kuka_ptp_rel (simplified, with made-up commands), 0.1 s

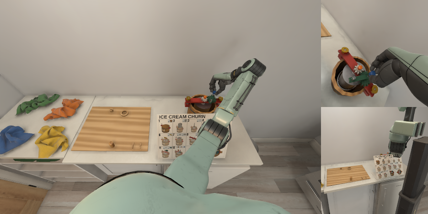R joints 65 58 65 32 -99 -48, 489 -607 267, 1 -2 -100, 100 -10 1, 13, tips 19 39 148, 31 71 149, 8 72 149, -13 51 68. Torso joints 723. Base. Head -25 49. Camera 101 -34 791, 60 -28 -75, -43 -90 0

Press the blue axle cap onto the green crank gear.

PTP_REL {A1 -0.05, A2 -0.17, A3 -0.30, A4 -0.06, A5 0.41, A6 -0.21}
GRIP(0.4)
